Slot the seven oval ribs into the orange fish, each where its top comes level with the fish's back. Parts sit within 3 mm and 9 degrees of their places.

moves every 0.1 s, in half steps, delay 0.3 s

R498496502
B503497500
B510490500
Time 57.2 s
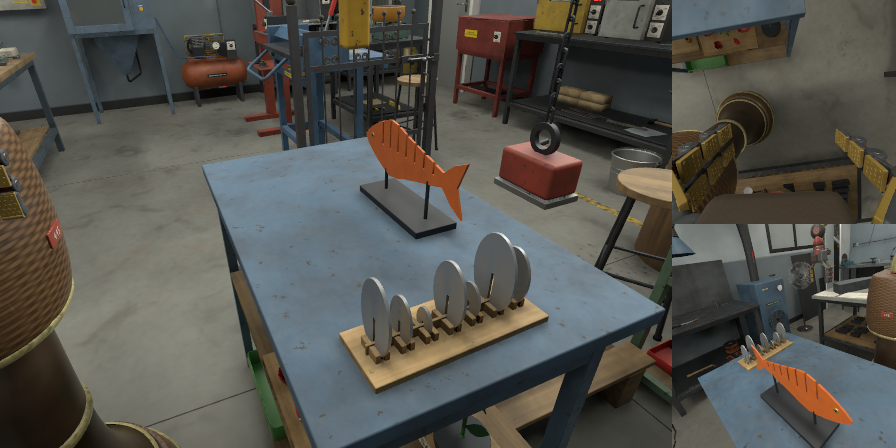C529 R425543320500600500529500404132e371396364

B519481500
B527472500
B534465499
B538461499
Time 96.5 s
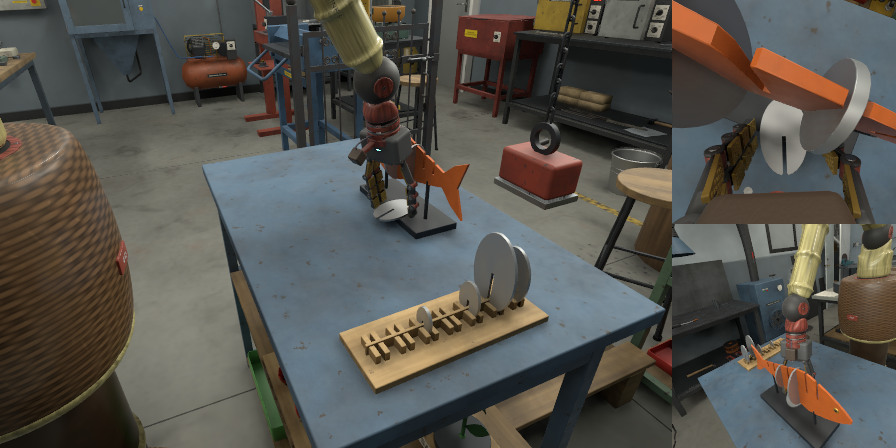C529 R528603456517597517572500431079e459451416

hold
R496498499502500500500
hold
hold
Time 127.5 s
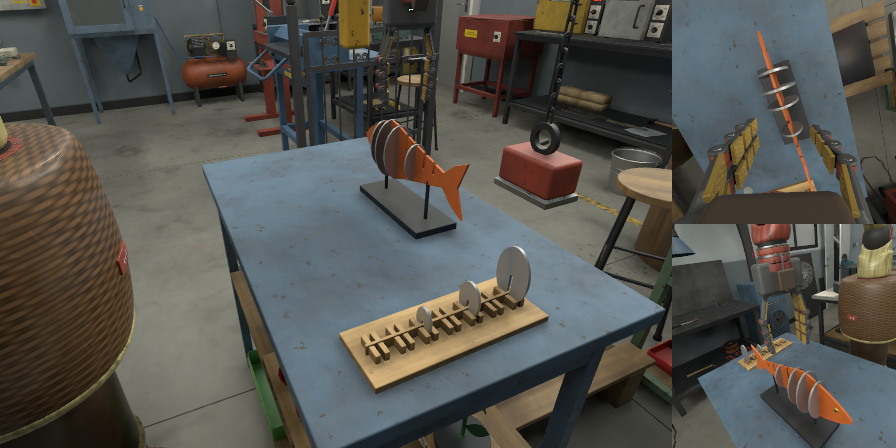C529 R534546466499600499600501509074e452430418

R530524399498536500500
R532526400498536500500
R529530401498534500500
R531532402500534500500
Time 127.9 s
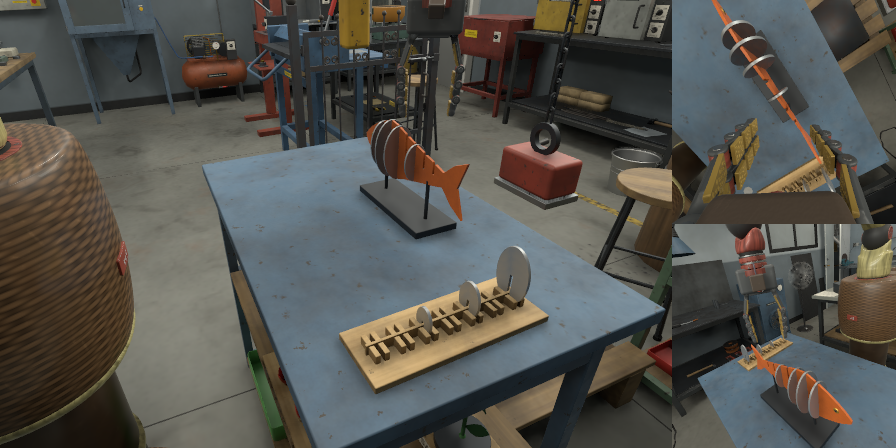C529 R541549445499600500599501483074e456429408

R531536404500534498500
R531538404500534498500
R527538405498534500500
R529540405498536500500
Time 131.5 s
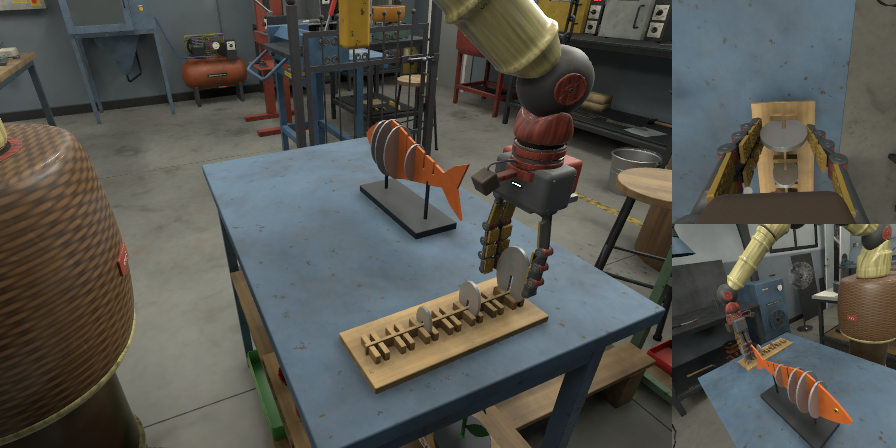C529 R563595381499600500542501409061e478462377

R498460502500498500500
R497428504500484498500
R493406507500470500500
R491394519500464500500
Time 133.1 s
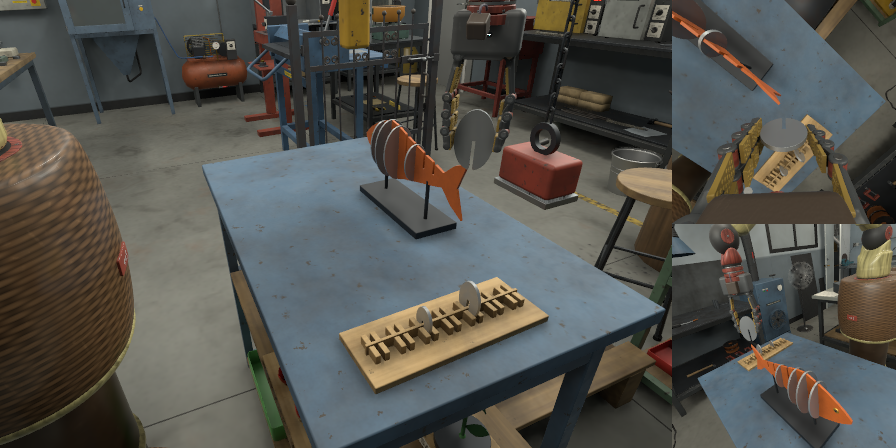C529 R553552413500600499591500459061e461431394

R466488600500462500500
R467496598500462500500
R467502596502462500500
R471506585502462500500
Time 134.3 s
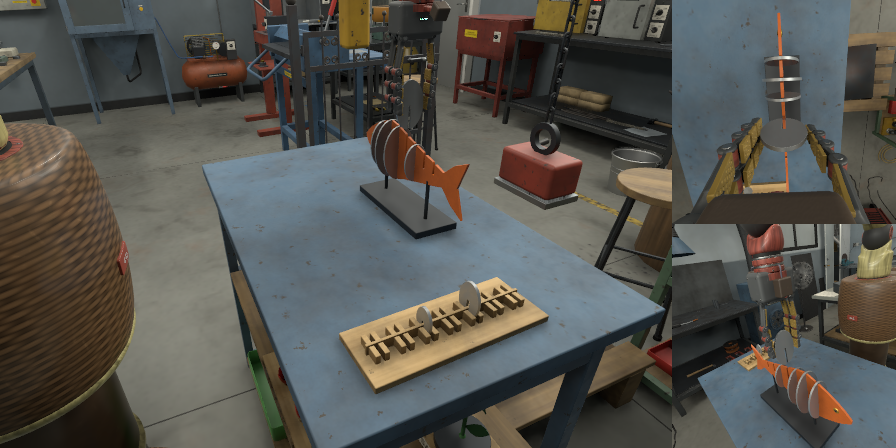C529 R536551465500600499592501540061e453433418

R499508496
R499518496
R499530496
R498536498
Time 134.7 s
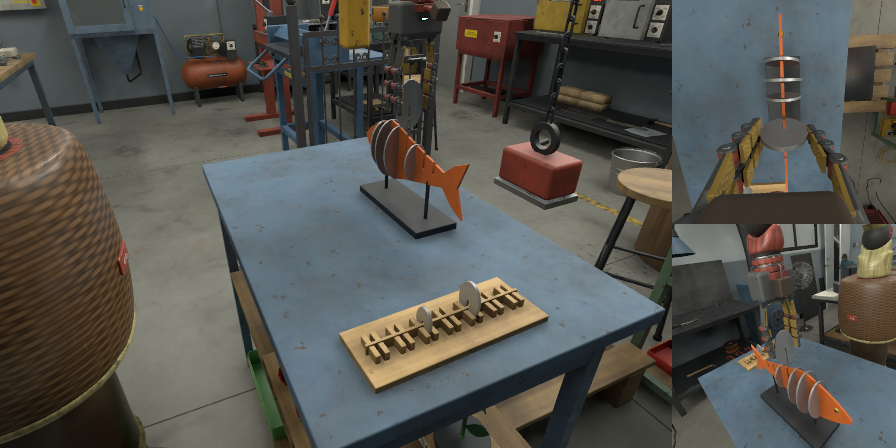C529 R536551465500600500592501540061e453433418

R498544498
R496548497
R498540498
R498530498
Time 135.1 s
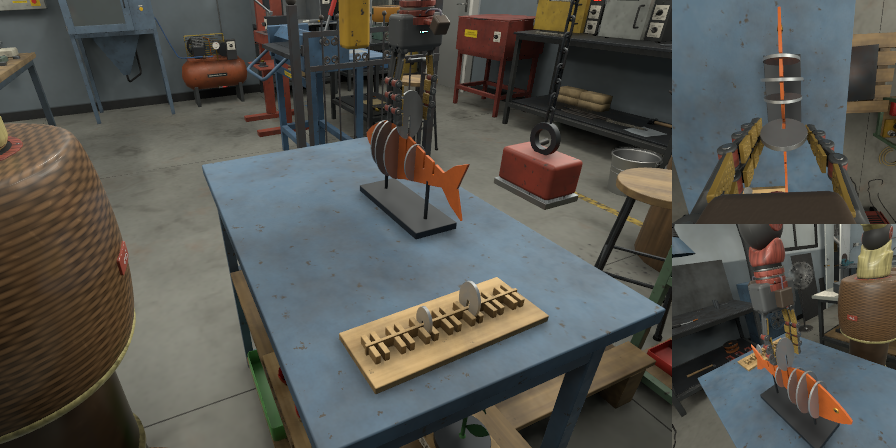C529 R536556465499600499592501540061e455436419

R498528498
R498532498
R498540498
R498544498
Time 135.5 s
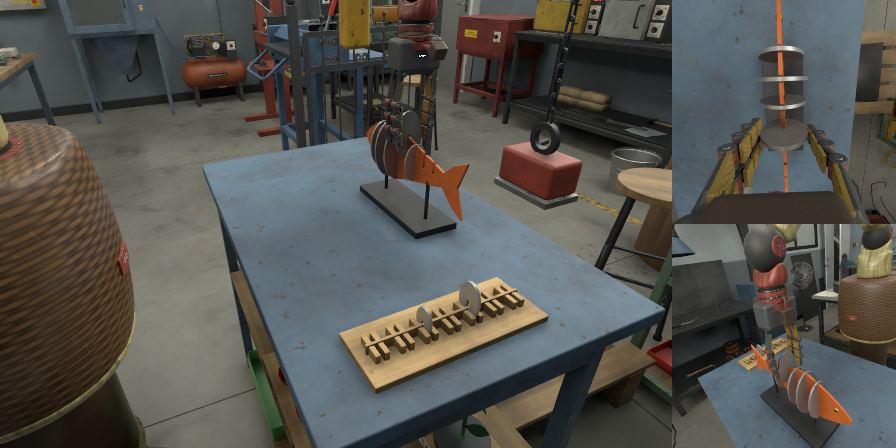C529 R536567465499600499592501540061e457441421

R498534500
R498518500
R498504500500500498500
hold
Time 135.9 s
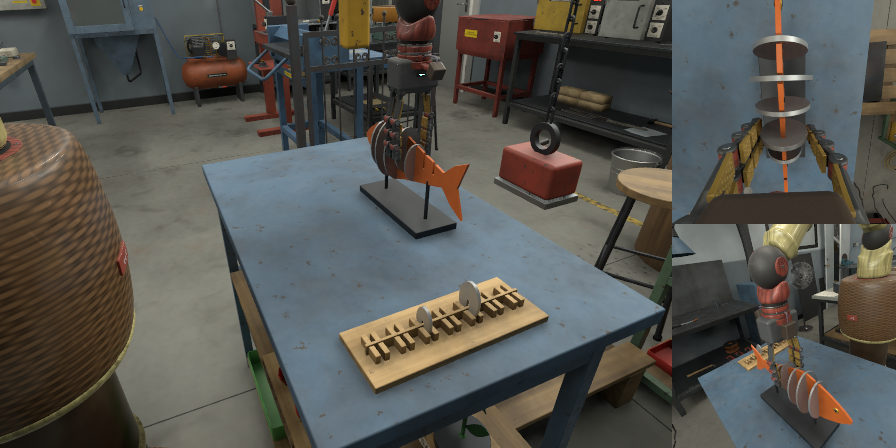C529 R536574465499600499592501540061e460447422

hold
R498496498500500500510
hold
hold
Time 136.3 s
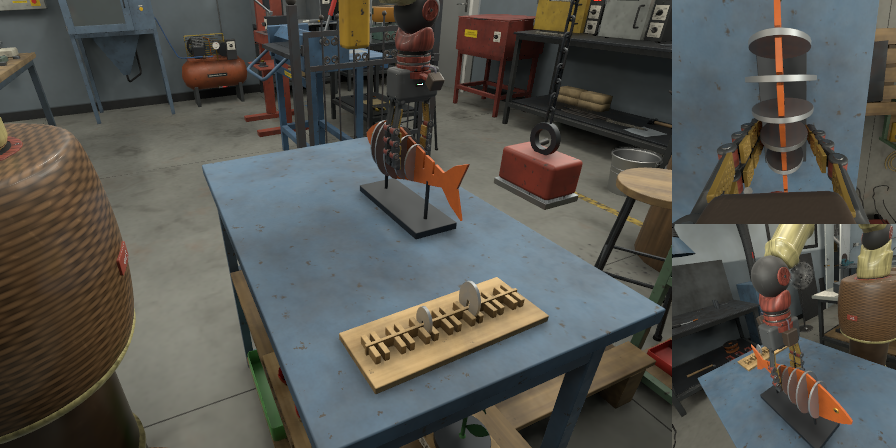C529 R536579465500600500592500540061e460448422

hold
hold
hold
R499492496
R497480495
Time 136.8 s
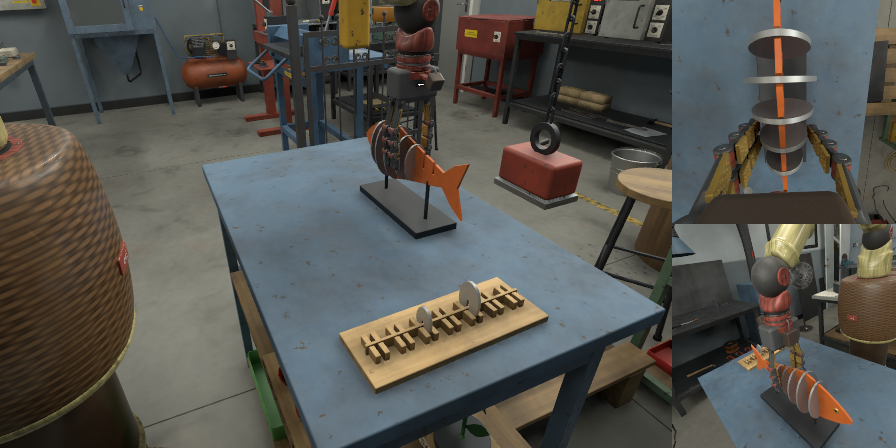C529 R536579465500600499592500540070e460448422

R496464497500500500483
R498440498
R499422496500502500500
R500414486500514500500
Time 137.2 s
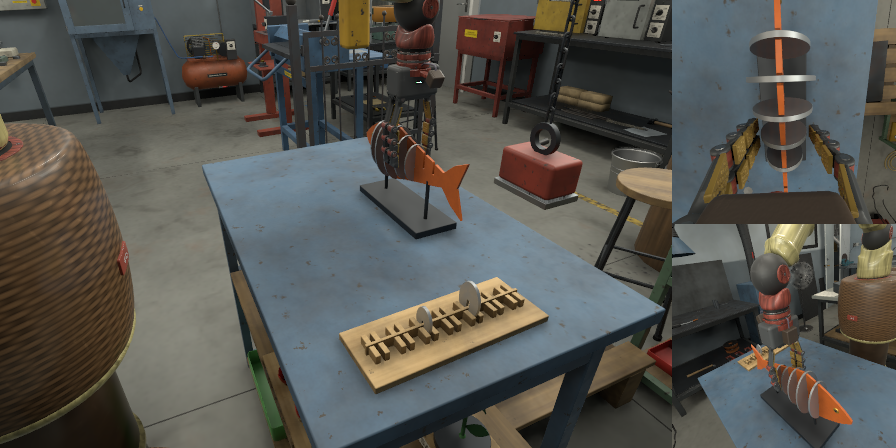C529 R536577465500600500592500540071e460447422

R500424472500526500500
R502440450500534502500
R505454430500536502500
R508470412500536502500
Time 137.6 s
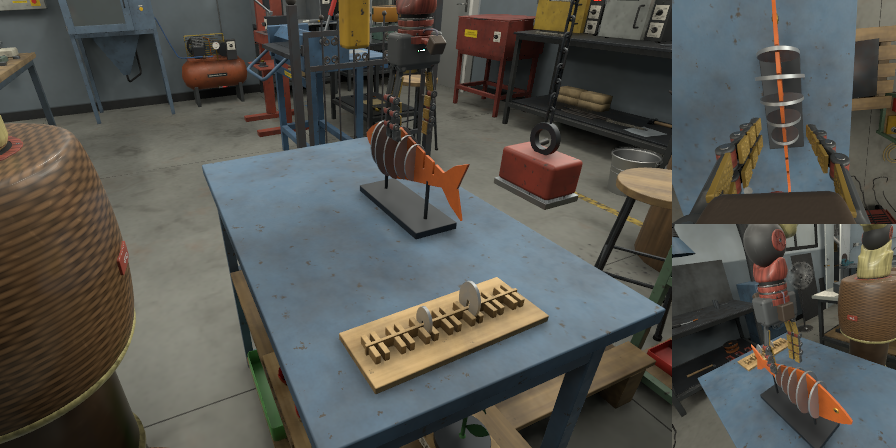C529 R536562463500600500594500533060e456439420

R507482402500534500500
R506492398500534500500
R507498400500534500500
R507506400500534500500
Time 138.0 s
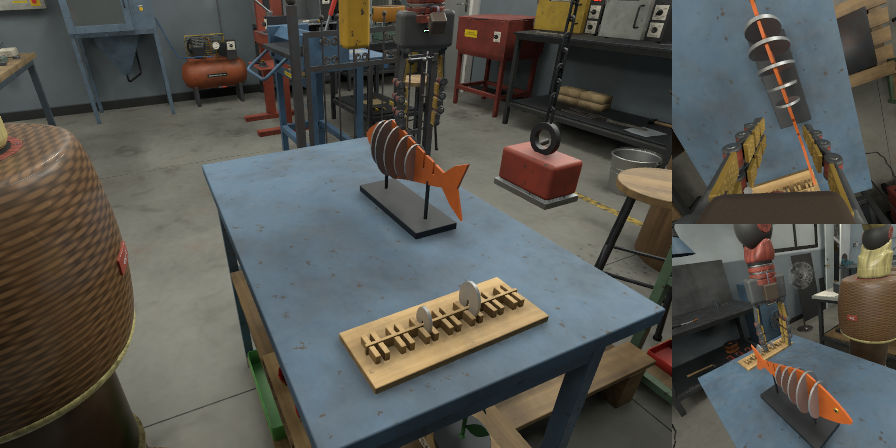C529 R537554448500600500600500508054e455430411

R507512400498534500500
R509514402498536500500
R507518402500536502500
R507522402500534500500
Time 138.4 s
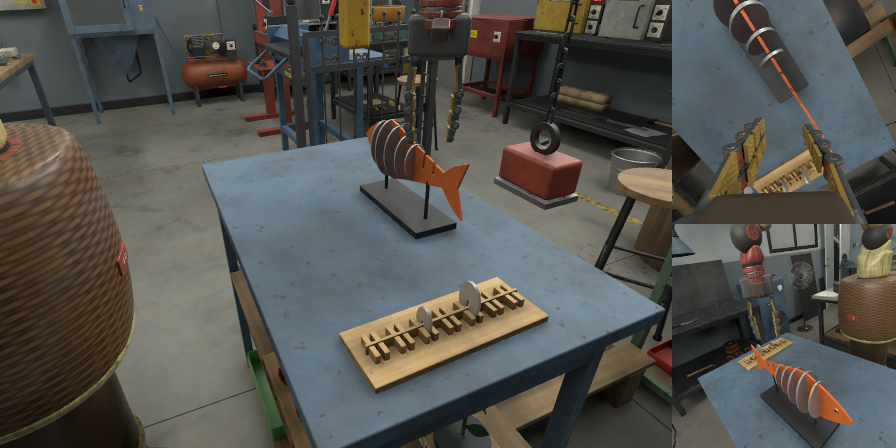C529 R539555427500600500599500483054e455426401

R507526404500534500500
R506532406498534500500
R508536408498534500500
R506542412500534500500
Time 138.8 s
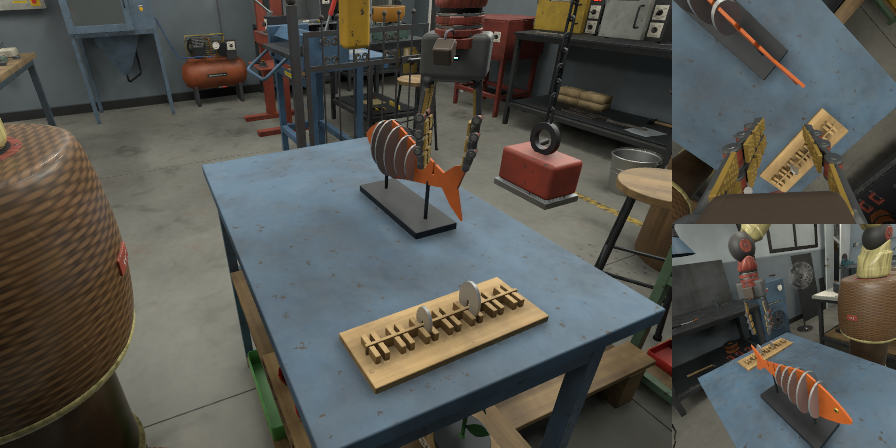C529 R541559407499600500591501458054e458427391

R505546416500536500500
R504554420498536500500
R505558428498534500500
R504556446498534498500
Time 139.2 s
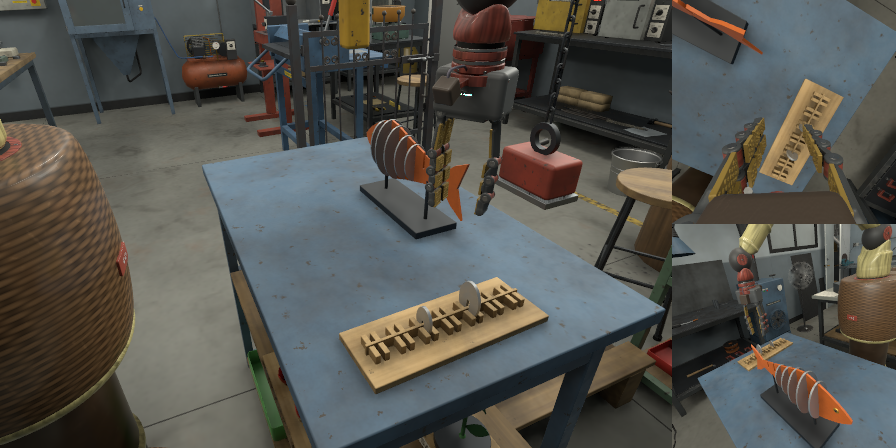C529 R543568388499600501577501436054e462431381

R502550464500534498500
R499538478500534500500
R498524488498532500500
R496510497498520500500
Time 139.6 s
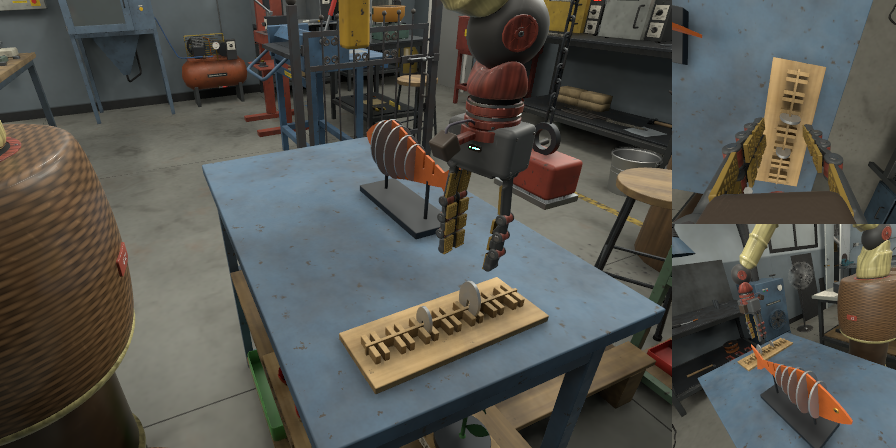C529 R545581374499600501558501419054e467438374

R496500501
hold
hold
R498514502
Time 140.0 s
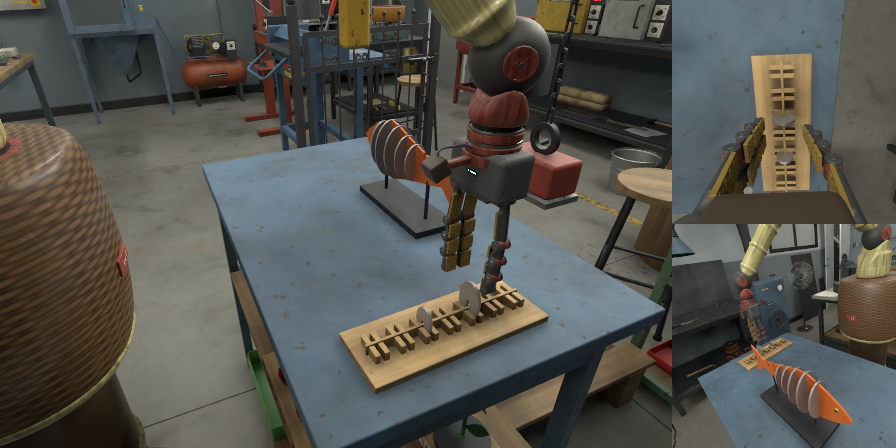C529 R545586372499600501542501409054e469443372

R498532502
R498548502
R500550502
R496540501
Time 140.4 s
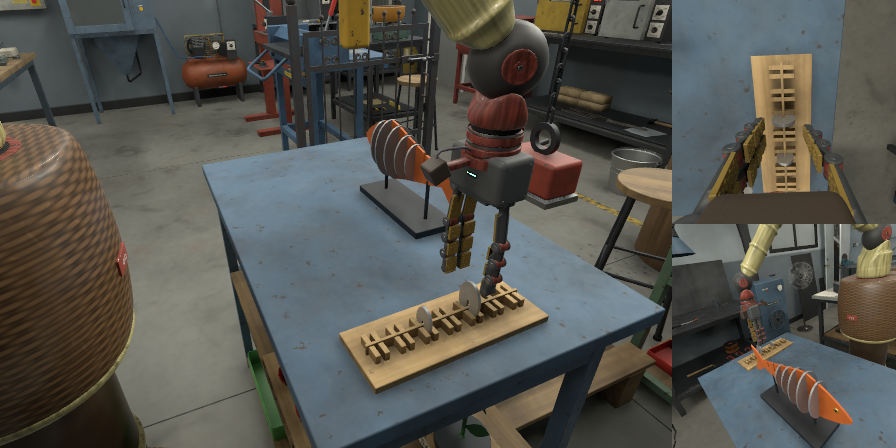C529 R545588372499600500543501410054e470444372

R496524499
R498506500
hold
hold
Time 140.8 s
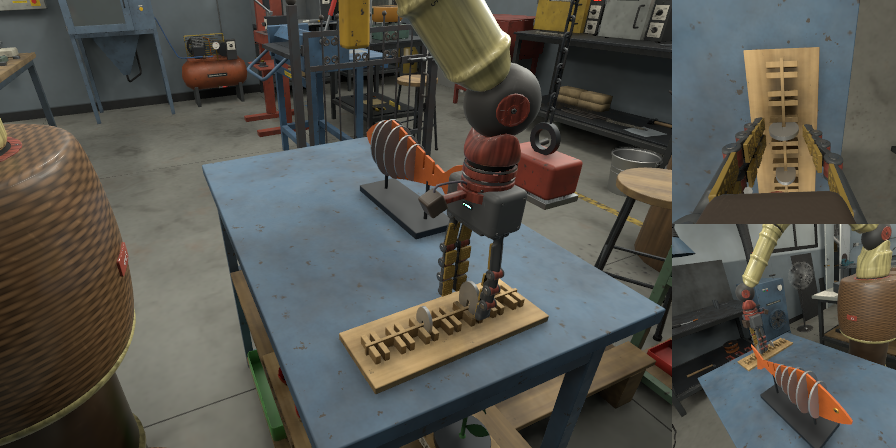C529 R545598372499600500543501410054e473451372

R498496502500500498474
hold
hold
hold
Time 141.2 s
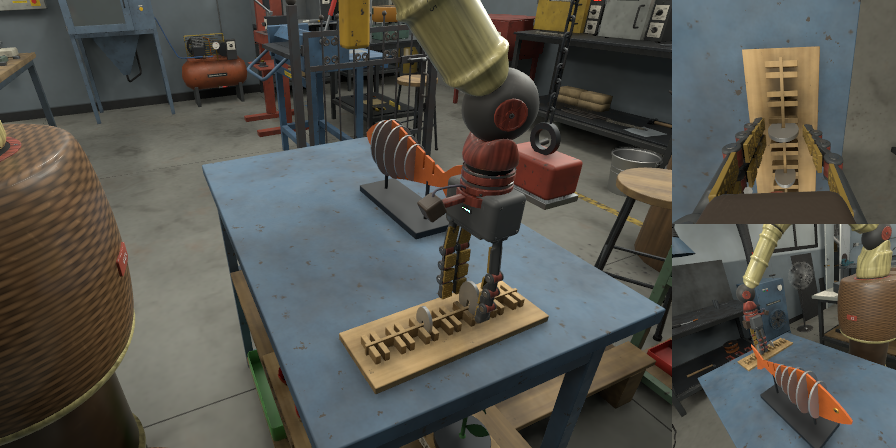C529 R545599372499600500543501410054e473452372

hold
hold
hold
hold
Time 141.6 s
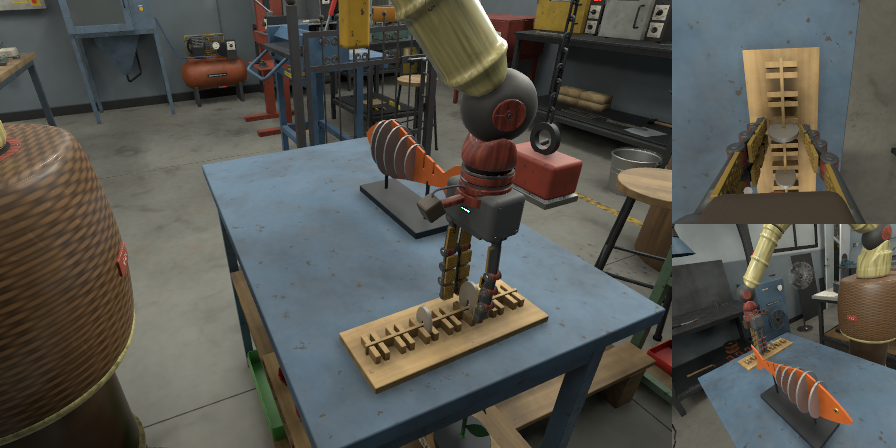C529 R545599372500600501543501410044e473452372

hold
hold
R498486500
R498472502
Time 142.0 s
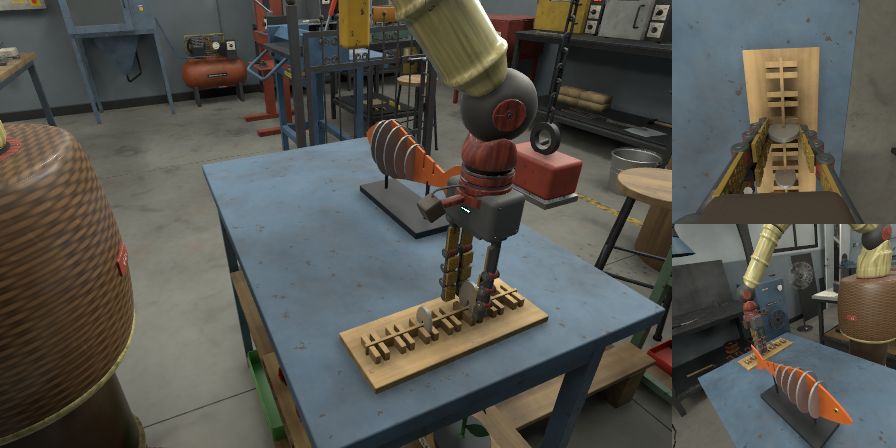C529 R545599372500600501543501410040e473452372

R498450502
R497436506500498502500
R497426518500486502500
R497426534500470500500
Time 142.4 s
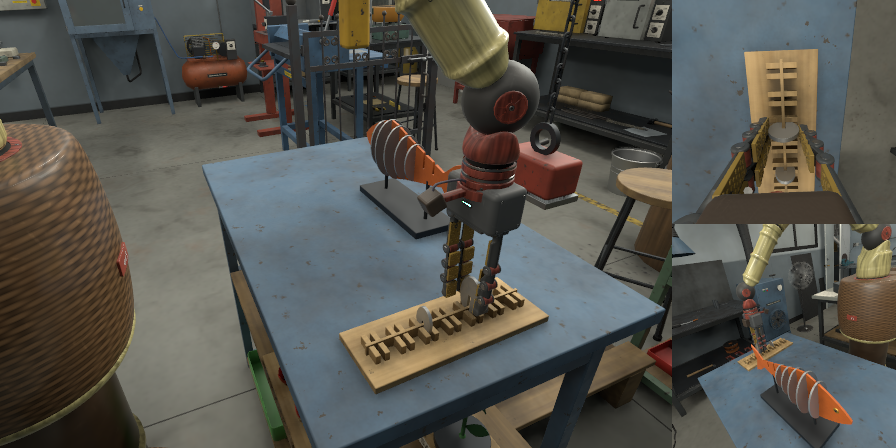C529 R545596372500600501543501410040e472450372

R496432550500462500500
R494438562500462500500
R496444568500462500500
R495448572500462500500
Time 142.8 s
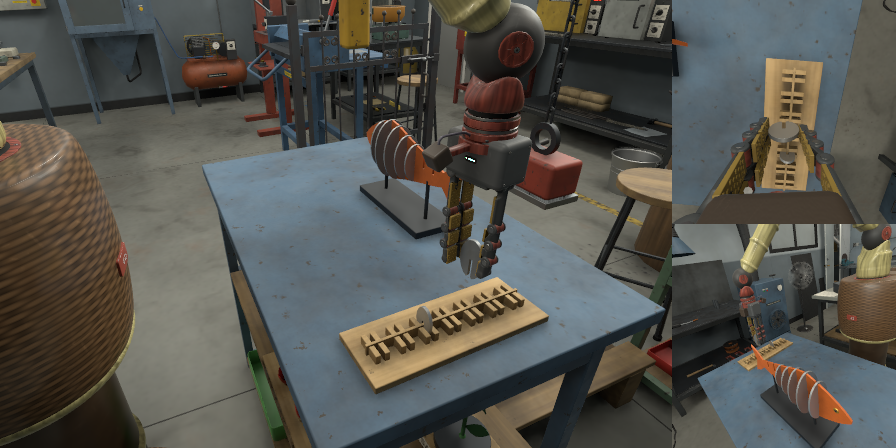C529 R545581377500600501555501417040e468441374

R495452574500462500500
R496456576500462500500
R496458576500462500500
R496462578502464500500
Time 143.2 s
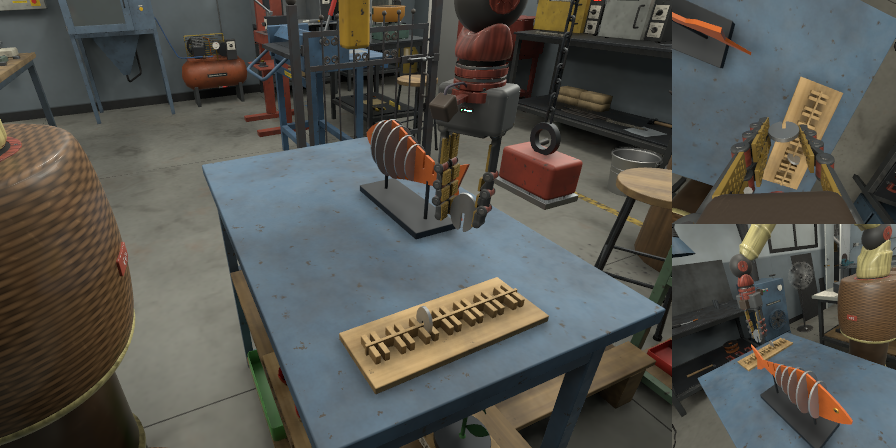C529 R544570391500600500576500435040e464434381

R494468578502464500500
R494470580502462500500
R496472580500462500500
R497476583500462500500
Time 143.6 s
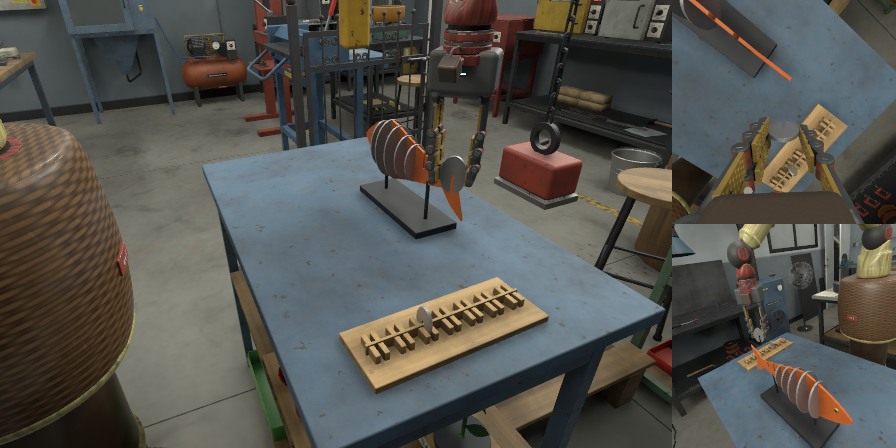C529 R544563406500600500590500455040e461430390

R495484582502462500500
R495488582502462500500
R496492578502462500500
R497496574500462498500
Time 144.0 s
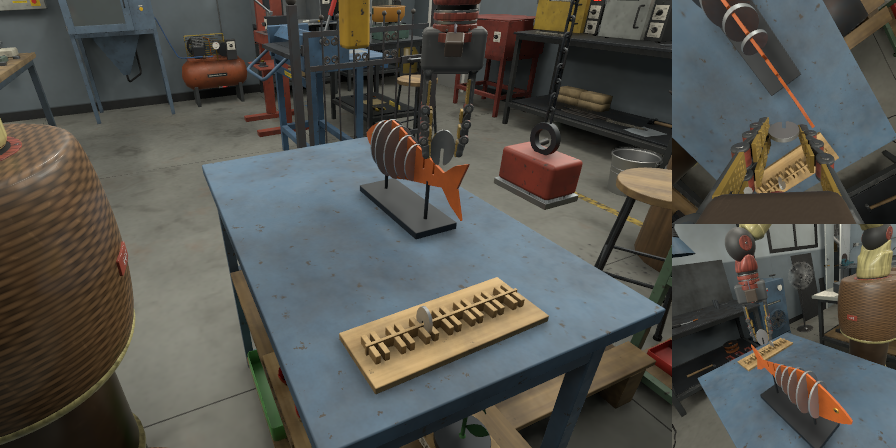C529 R543558426499600499599501486040e459430398

R496502562502462498500
R495506548502462500500
R497506530502464500500
R497504518500466498500
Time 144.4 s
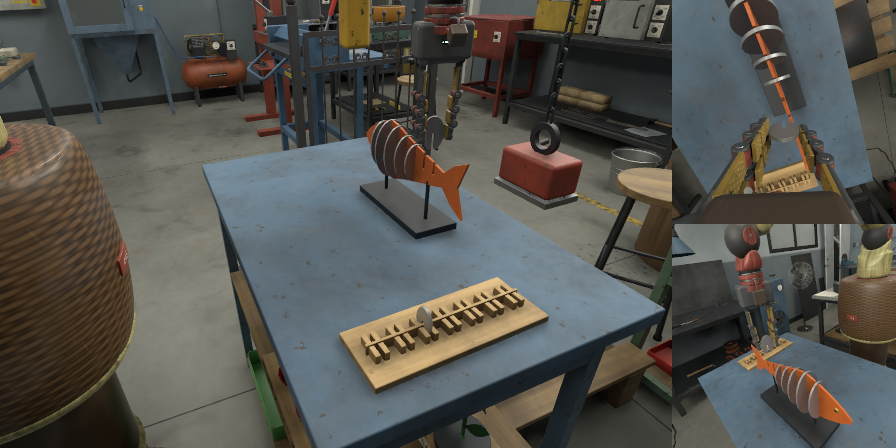C529 R543558443500600499599500514040e458433407

R497500508500478498500
hold
hold
hold
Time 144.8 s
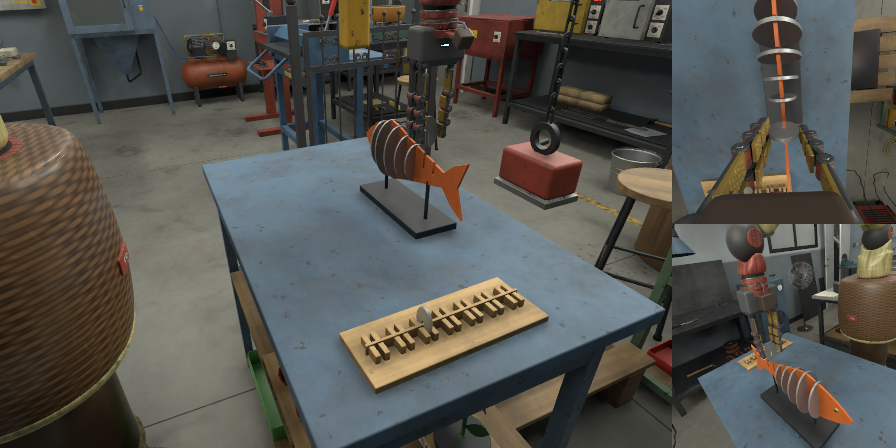C529 R542560449500600499592500539040e459436411

hold
hold
R499496496
R499496494
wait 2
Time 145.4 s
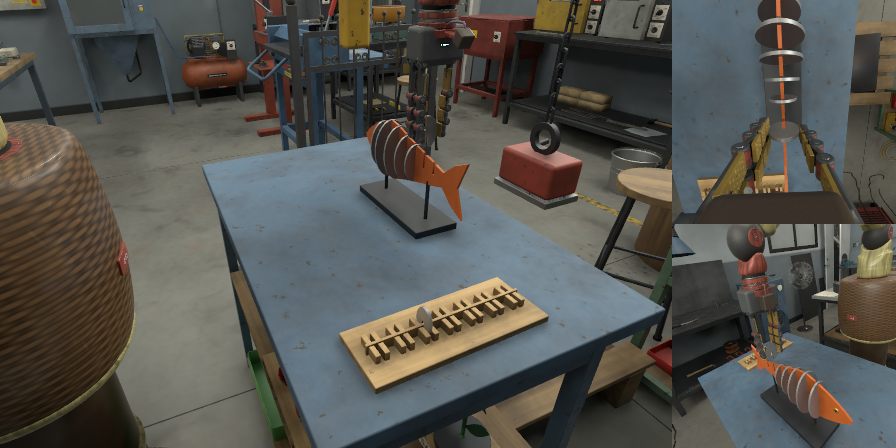C529 R542560449500600499592500540040e459436412

hold
R498508498
R498522498502498500500
R496536497
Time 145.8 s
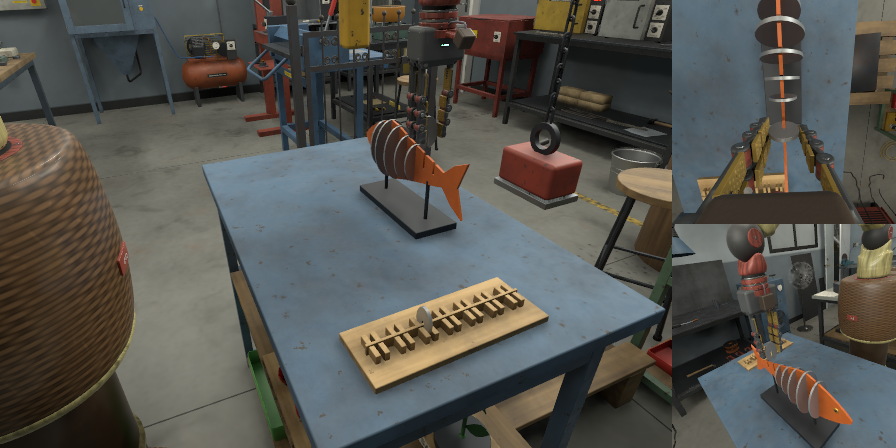C529 R542560449500600500592500540040e459436411

R498540498
R499540496500500500500
R499534496
R498532498
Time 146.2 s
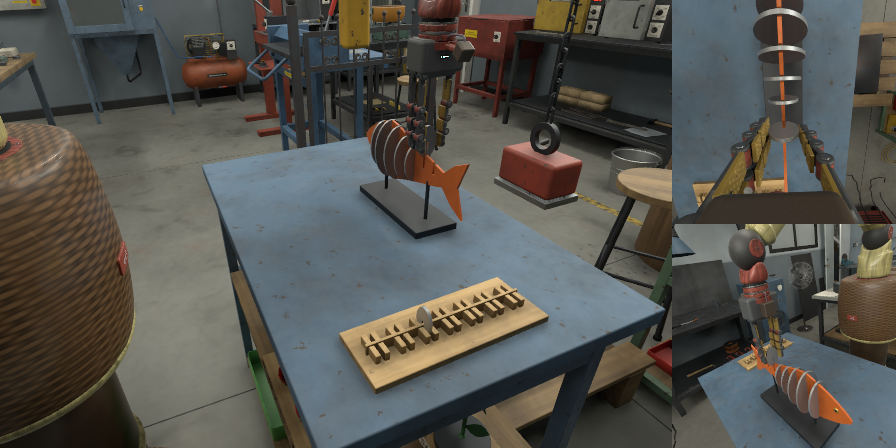C529 R542565449500600500592500540040e460439412

R496536497
R499536496
R498522498
R498506498
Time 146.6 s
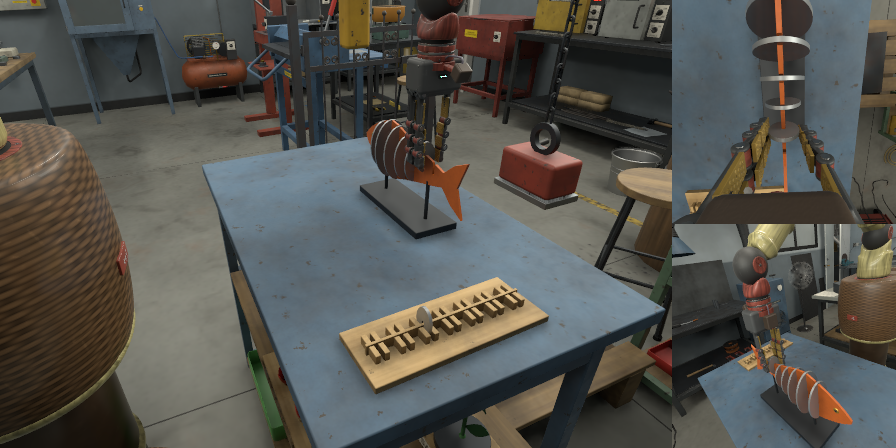C529 R542574449499600500592501540040e462444413

hold
hold
R499496496500500500511
hold
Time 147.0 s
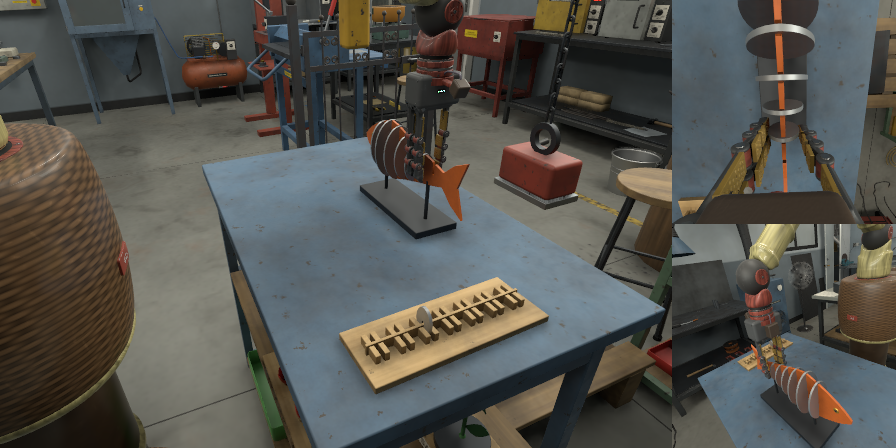C529 R542579449499600500592500540040e464447413

hold
hold
hold
hold
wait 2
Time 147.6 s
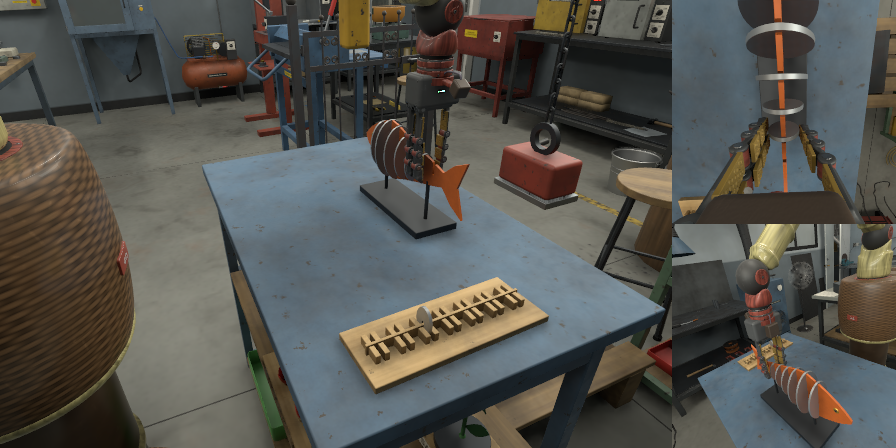C529 R542579449499600500592501540046e464448413

R498490500
R498476498
R499456496500500500493
R497436493
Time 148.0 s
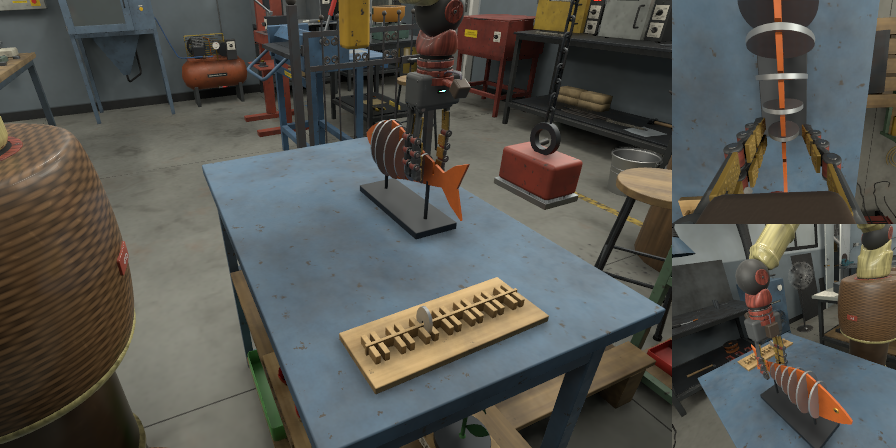C529 R542578449499600500592501540051e464448413

R494430487500510500500
R493436477500524500500
R491456456500534500500
R488478435500538502500
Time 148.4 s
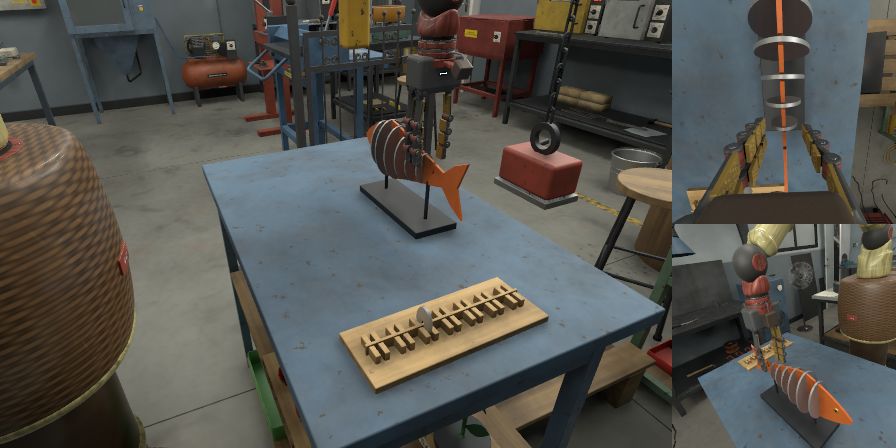C529 R542569449500600500592500540051e462443412

R484496419500538502500
R483508410500538500500
R482518408500538500500
R482522408500538500500
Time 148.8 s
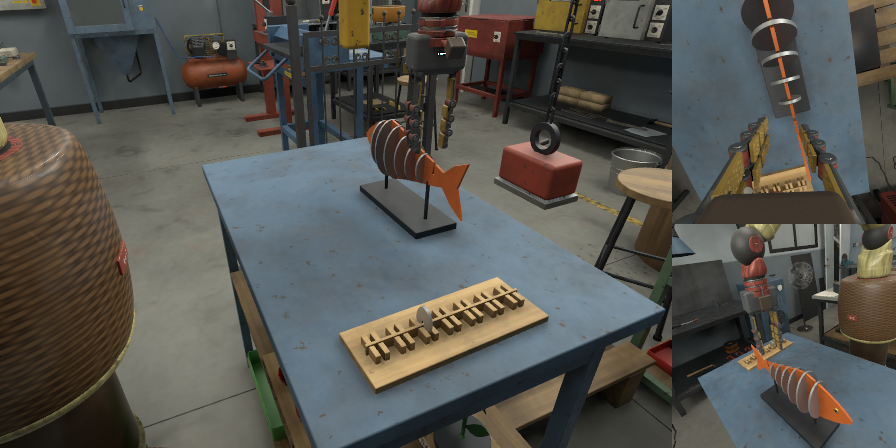C529 R540562438500600500599500516044e458434407

R480528408500538502500
R482530410500538500500
R482532410498538500500
R483532410498538500500
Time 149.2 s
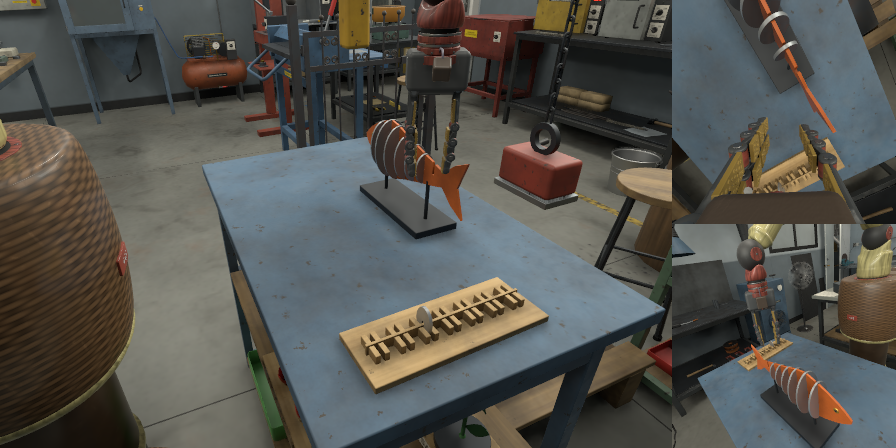C529 R537566419500600501599500488044e458430398

R482532410500538502500
R483534412500536500500
R481534412498536500500
R481536412498538500500
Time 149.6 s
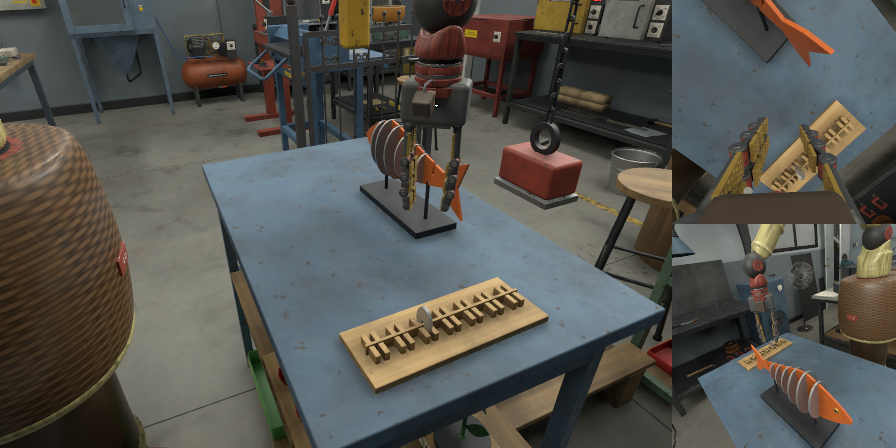C529 R534573403500600500593501464044e459430389

R483534414500538500500
R481534416500538500500
R484530423498538500500
R486522433498538500500
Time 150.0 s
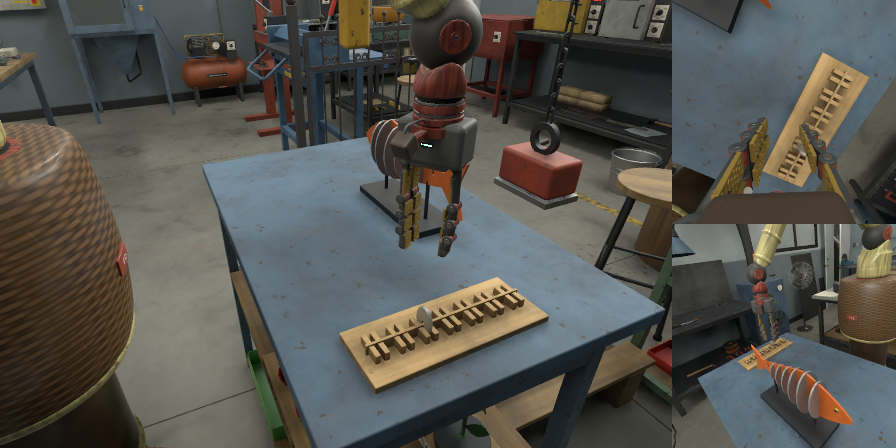C529 R530582382499600501578501437044e461432379

R490516450498538500500
R491510468500538500500
R493504483500528500500
R497500493498514500500
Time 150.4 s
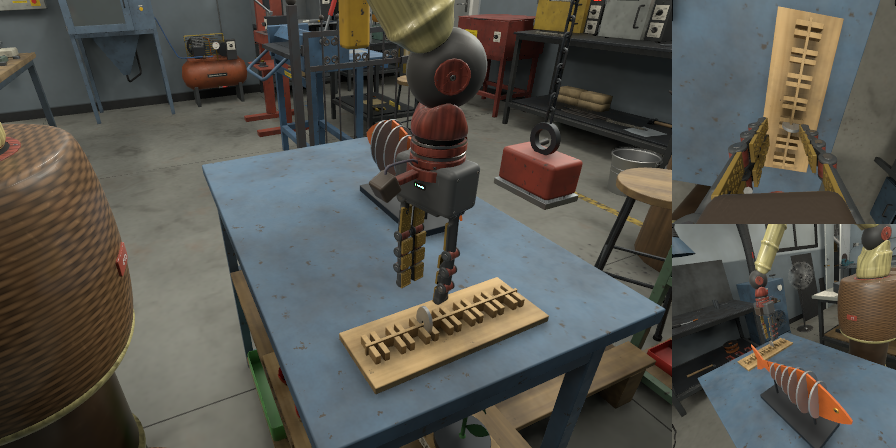C529 R528588367500600501557501418044e462436370

hold
R498496502
hold
hold
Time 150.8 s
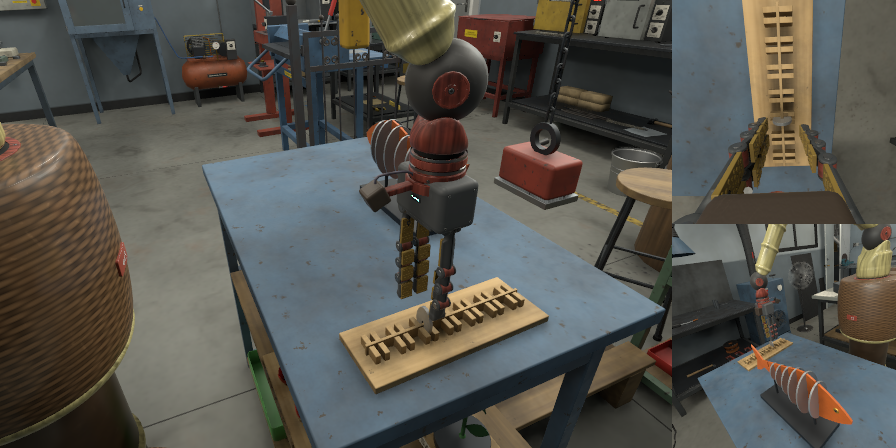C529 R527590363500600501542501409044e463437367

hold
R497496506
hold
hold
R496496501
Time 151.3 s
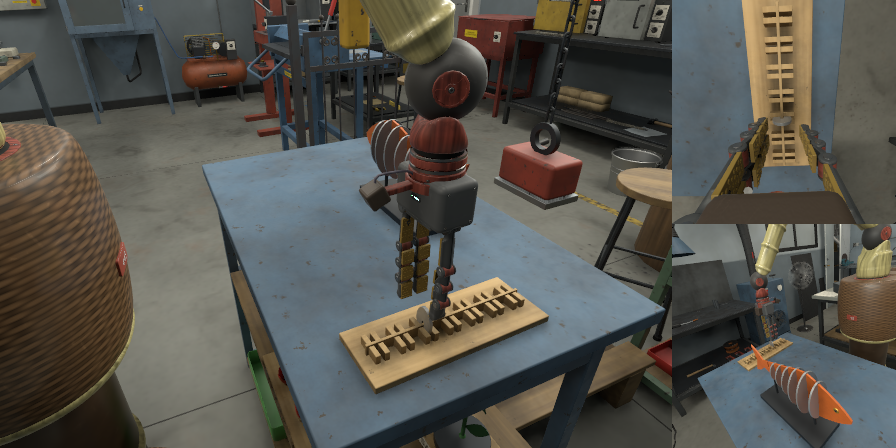C529 R527590363500600500542501409044e463437367

Re518502499
hold
hold
R498510502
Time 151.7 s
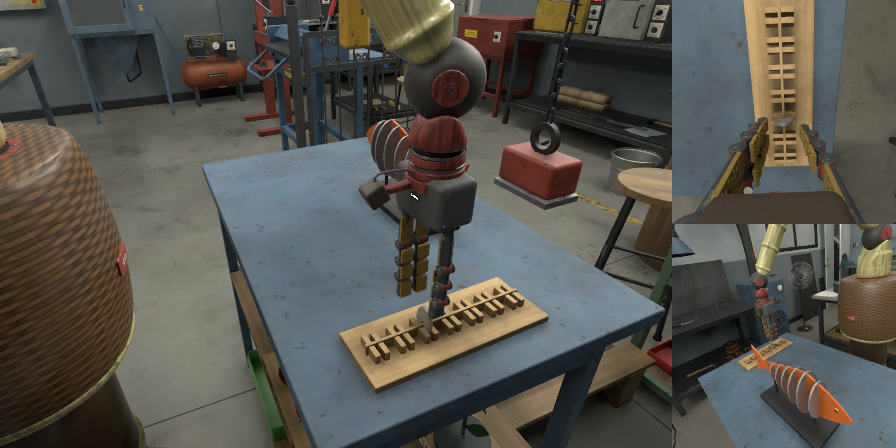C529 R527590364499600500542501409044e463437367

R498524502
R498536502
R498538502
R498530502
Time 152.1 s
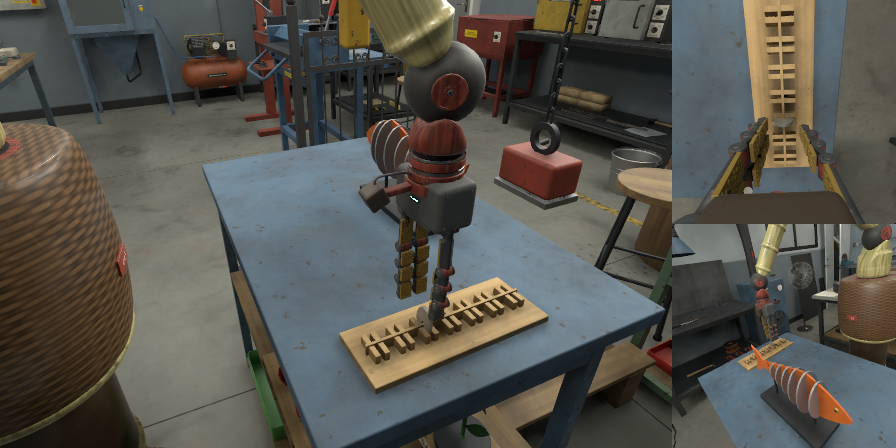C529 R527591364499600500542501409044e464437367

R498518502
R498506500
hold
hold
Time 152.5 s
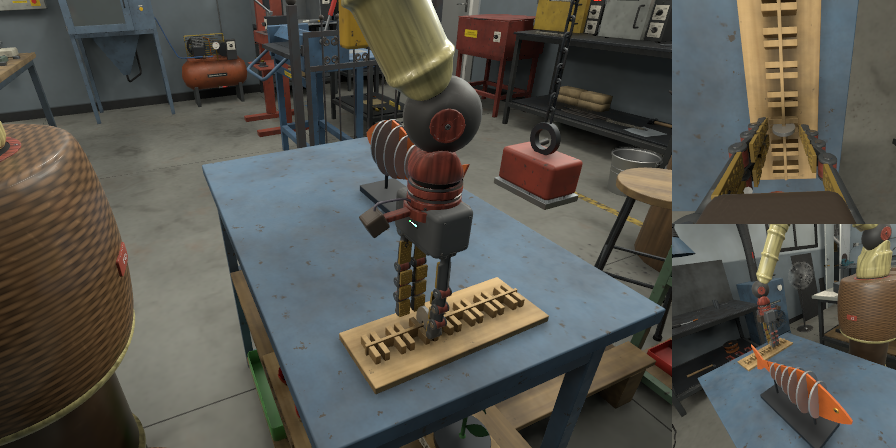C529 R527599364499600500542501409044e467443367

R498496502500500500474
hold
hold
hold
R496496501
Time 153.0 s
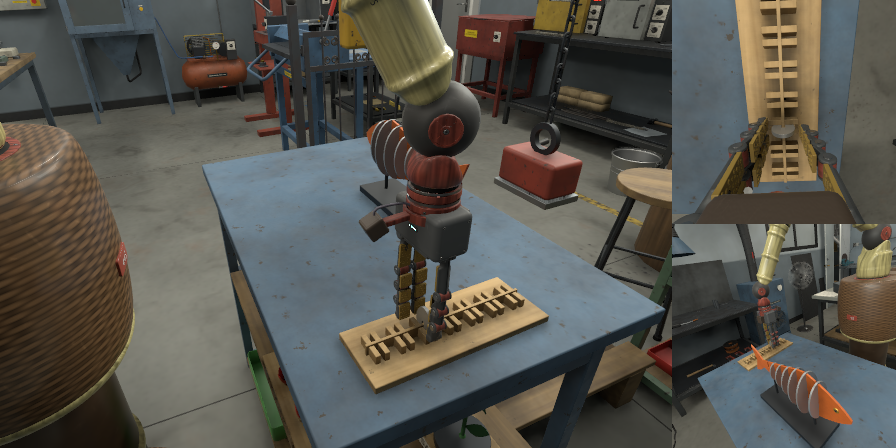C529 R527600364499600500542501409044e467444367

hold
hold
hold
hold
